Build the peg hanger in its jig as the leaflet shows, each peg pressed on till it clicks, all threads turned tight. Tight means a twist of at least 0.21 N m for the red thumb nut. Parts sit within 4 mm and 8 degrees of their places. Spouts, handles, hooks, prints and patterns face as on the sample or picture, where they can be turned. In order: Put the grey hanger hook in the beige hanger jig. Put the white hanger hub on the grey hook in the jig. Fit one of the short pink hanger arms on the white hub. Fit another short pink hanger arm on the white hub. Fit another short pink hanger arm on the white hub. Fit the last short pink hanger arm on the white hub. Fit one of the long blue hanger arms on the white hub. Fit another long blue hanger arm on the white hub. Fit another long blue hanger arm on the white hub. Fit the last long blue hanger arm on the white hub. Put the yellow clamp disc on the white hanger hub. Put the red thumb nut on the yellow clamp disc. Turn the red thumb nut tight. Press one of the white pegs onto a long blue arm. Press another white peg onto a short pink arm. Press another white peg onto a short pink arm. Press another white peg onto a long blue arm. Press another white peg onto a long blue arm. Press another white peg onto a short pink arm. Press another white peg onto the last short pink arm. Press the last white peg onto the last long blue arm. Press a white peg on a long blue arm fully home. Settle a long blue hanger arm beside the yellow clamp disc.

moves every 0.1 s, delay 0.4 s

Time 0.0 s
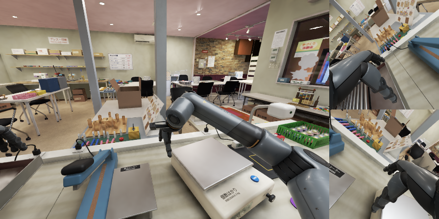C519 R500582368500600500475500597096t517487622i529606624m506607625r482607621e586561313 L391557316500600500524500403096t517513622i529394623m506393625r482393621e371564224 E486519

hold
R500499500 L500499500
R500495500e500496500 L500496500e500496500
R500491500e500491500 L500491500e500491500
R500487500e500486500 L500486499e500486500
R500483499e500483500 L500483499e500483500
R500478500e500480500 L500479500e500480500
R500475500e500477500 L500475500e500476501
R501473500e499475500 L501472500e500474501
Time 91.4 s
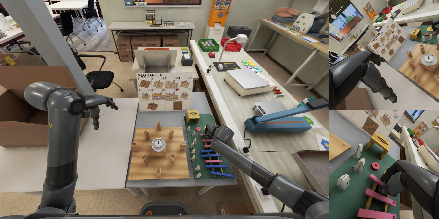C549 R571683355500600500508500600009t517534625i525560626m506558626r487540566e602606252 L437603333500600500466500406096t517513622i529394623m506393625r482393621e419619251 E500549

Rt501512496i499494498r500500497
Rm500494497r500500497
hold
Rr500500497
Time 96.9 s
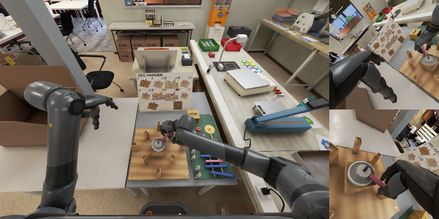C549 R502665345501600500425501566020t517528624i525565625m506565625r487541562e591603275 L436602333500600500466500406096t517513622i529394623m506393625r482393621e419619251 E500549

R565511493500520500500
R565516493500521500500t500502501i500497500m500497500
R565518493500521500500t500502500i500498500m500498500
R564519493500521500500t500499500i500499500m500499500e514492465
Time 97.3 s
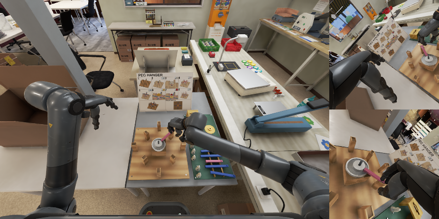C549 R513657343501600500430501572020t517528623i525565625m506565625r487541566e602599268 L437603333500600500466500406096t517513622i529394623m506393625r482393621e419619251 E500549

R560520494500520499500t500501500i500499500m500499500
R554521494500517499500t500505499i500497499m500497499r500500499
R543520495500511500500t500502500i500499500m500499500r500500501
R531519497500506500500
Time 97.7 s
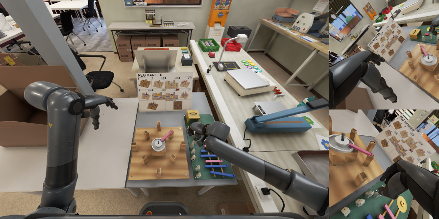C549 R541661341500600500455500589018t517529624i525564625m506564625r487541566e611596250 L436602333500600500466500406096t517513622i529394623m506393625r482393621e419619251 E500549

R518517498r500500501
R509515499500501499500
R503511499
R500507500
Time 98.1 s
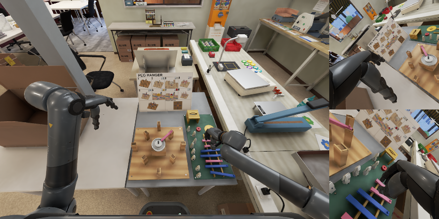C549 R567671338499600499481500598013t517532623i525561624m506561624r487541566e614594240 L436602333500600500466500406096t517513622i529394623m506393625r482393621e419619251 E500549

hold
hold
hold
hold
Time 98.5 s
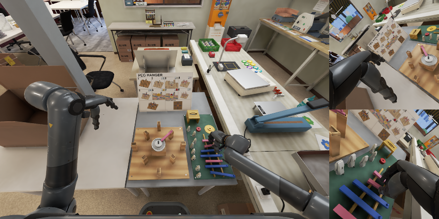C549 R573677337500600499484501599014t517531623i525562625m506562625r487540567e613596238 L436603333500600500466500406096t517513622i529394623m506393625r482393621e419619251 E500549

hold
R500502500501501501500
R500504500
R500508500
R499509501
R500507501
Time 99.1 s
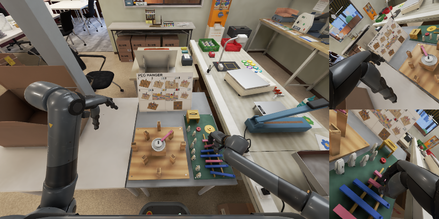C549 R573678337500600499483501599014t517531623i525562625m506562625r487540567e613596238 L436603333500600500466500406096t517513622i529394623m506393625r482393621e419619251 E500549

R500504501t500497500i500503500m500503500
Rt500494500i501506500m500506500
R500501500m500507500
Rm500506500
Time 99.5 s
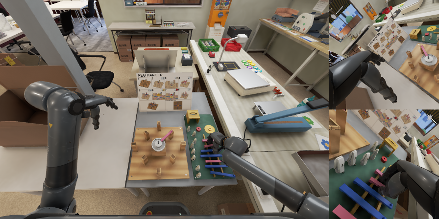C549 R572681337499600500484500599014t517531623i525562625m506562625r487540567e611598238 L436602333500600500466500406096t517513622i529394623m506393625r482393621e419619251 E500549

Rm500503500
hold
hold
hold
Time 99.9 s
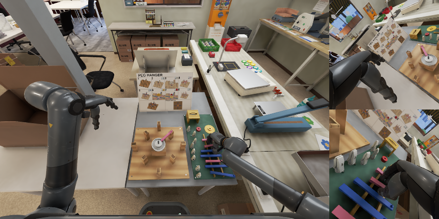C549 R572682338499600500484500599025t517526623i525567625m506567624r487540567e610599238 L437602333500600500466500406096t517513622i529394623m506393625r482393621e419619251 E500549

R500500501
Rm500499500
Rt500503500i500497500m500498500
Rt500505500i499495500m500495500
R500499500i499494500m500495500
R500499499t500504500i500496500m500495500
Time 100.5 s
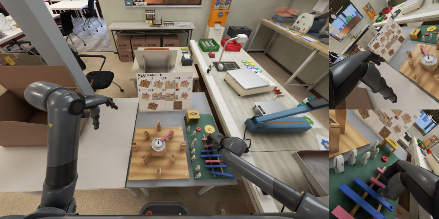C549 R572682338499600500484500599027t517525623i525568625m506569624r487540567e610599238 L437602333500600500466500406096t517513622i529394623m506393625r482393621e419619251 E500549

Rm500499500r500500499
R500501499t500506499i500496499m500497499r500500497
R500502499t500499500i500499500m500499500r500499500
R500503499t500499500i500501500r500500501
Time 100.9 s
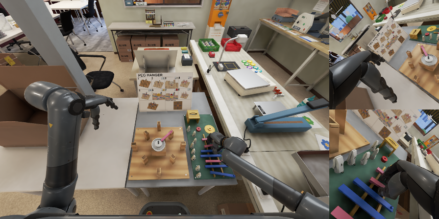C549 R572682338499600500484500599019t517529623i525564625m506565625r487540567e610599238 L437602333500600500466500406096t517513622i529394623m506393625r482393621e419619251 E500549

R500503500
hold
hold
Rt500502500i500497500m500497500
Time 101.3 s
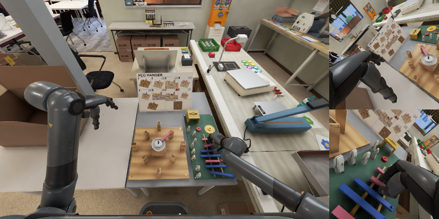C549 R572683337499600500484500599012t517533623i525560624m506562624r487540565e610599238 L437602333500600500466500406096t517513622i529394623m506393625r482393621e419619251 E500549

Rt500504500i500495500m500495500
Ri499495500m500495500
Rt500501500i499494500m500495500
Rt500502499i500498499m500499499
Rt501507498i500497498m500498498r500500498
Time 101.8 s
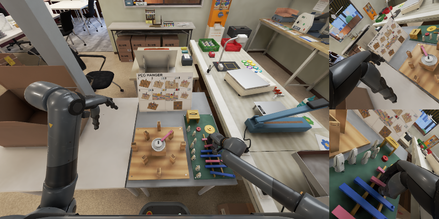C549 R572683337499600500484500599014t517531623i525562625m506562625r487540567e610600238 L437603333500600500466500406096t517513622i529394623m506393625r482393621e419619251 E500549

Rt501512497i500497498m500497498r500500497
hold
Ri500495498r500500497
Rm500495498r500500497
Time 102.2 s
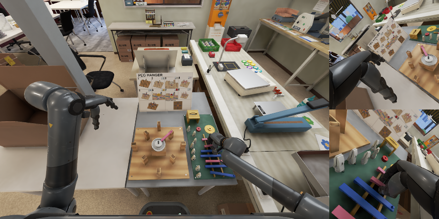C549 R572683338499600500484500599010t517532624i524557625m506557625r487540567e610600238 L437603333500600500466500406096t517513622i529394623m506393625r482393621e419619251 E500549

hold
Rr500500497
hold
R500498500
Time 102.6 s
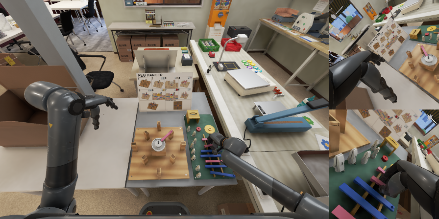C549 R572683337499600500484500599008t517534623i525559625m506558625r487540564e610600238 L437602333500600500466500406096t517513622i529394623m506393625r482393621e419619251 E500549

R499490500r500501497
R497481500500499500500
R488473500500496500500
R477467501499491499500
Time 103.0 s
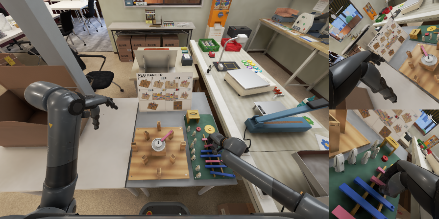C549 R572683337499600500484500599008t517534623i525558624m506558624r487541560e610600238 L437602333500600500466500406096t517513622i529394623m506393625r482393621e419619251 E500549

R462467503497480499500r500501499
R451469504495469498500
R446474503495462497500
R444478503495459497500
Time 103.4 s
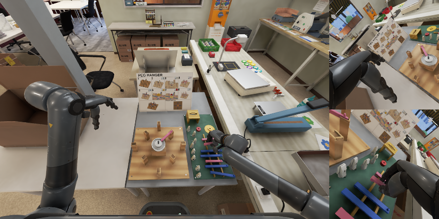C549 R569674338499600500480499598008t517534623i525558624m506558624r487542557e613596238 L436602333500600500466500406096t517513622i529394623m506393625r482393621e419619251 E500549

R443481503495458497500
R441482503495458496500
R440483503496457495500
R440482503497457495500
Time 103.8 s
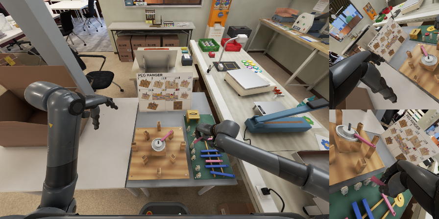C549 R548662339505600496439506579008t517534623i525558624m506558624r486542557e617587254 L437603333500600500466500406096t517513622i529394623m506393625r482393621e419619251 E500549

R441483503499458495500
R441484502500458495500
R441486502500458495500
R441490502501459495500
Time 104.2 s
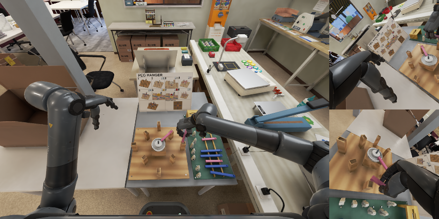C549 R524655340515599496405516527008t517534623i525558624m506558624r486542557e608582278 L436602333500600500466500406096t517513622i529394623m506393625r482393621e419619251 E500549

R443498502502463495500
R447507502503468496500
R461517501502478498500
R476523500501488499500
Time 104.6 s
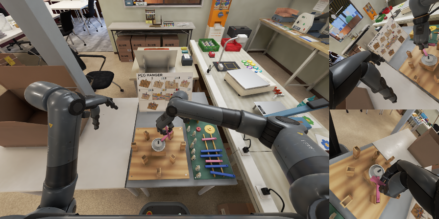C549 R502649341522597505406522474008t517534623i525558624m506558624r486542557e586581298 L436602333500600500466500406096t517513622i529394623m506393625r482393621e419619251 E500549

R489523501501495500500
R496518501e490504498
R500513500
R500508500
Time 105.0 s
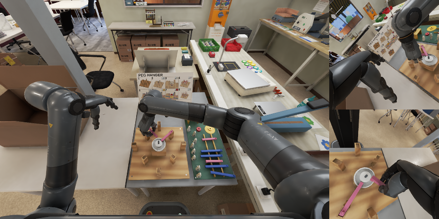C549 R480653342522596518431529434008t517534623i525558624m506558624r486542557e559580307 L437603333500600500466500406096t517513622i529394623m506393625r482393621e420619251 E500549

R500504500
hold
hold
hold
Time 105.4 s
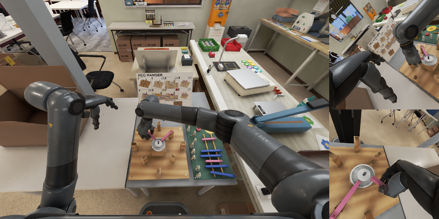C549 R477660342522596520432529432008t517534623i525558624m506558624r486542557e552582306 L436602333500600500466500406096t517513622i529394623m506393625r482393621e419619251 E500549

hold
hold
hold
R501501500
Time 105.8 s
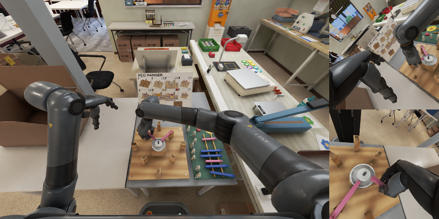C549 R477661342521596520432529433008t517534623i525558624m506558624r486542557e552582305 L437602333500600500466500406096t517513622i529394623m506393625r482393621e419619251 E500549

R502503500499500501500
R502508500499499501500
R501512500498498501500
R500510500494494506500
R501505501489491511500t501507498i500497499m500496498
R503503502486496514500t500502500i500499500m500499500
R503502503486503513500t500499500i500501500m500501500
